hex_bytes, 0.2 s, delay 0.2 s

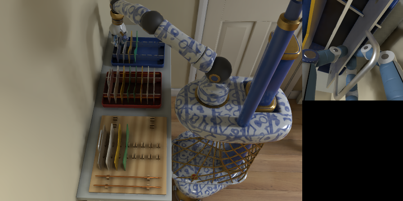R -208 1070 1218, -10 99 1, -99 -10 5, 8, tips 0 -17 144, 10 2 145, -8 2 145. Base. Camera 1143, -1 80 60, 100 2 0

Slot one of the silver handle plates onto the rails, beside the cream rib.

8008356F889A8007FECF980081D7FD80280C8017F380D800800800800
